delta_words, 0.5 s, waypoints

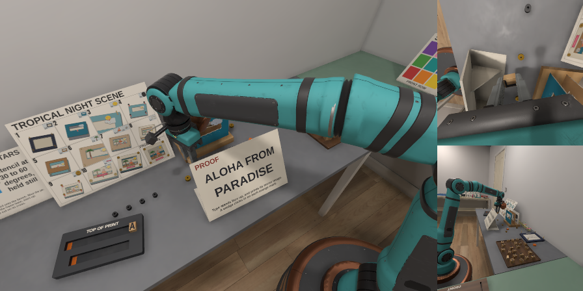R -117 501 421, 9 99 -7, -73 12 67, 24. Base. Camera 632, -4 73 68, 100 6 0

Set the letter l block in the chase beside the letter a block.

R left 122 down 8 near 102 tipnear 2 cw 19 tipright 1 close 24 B500500500
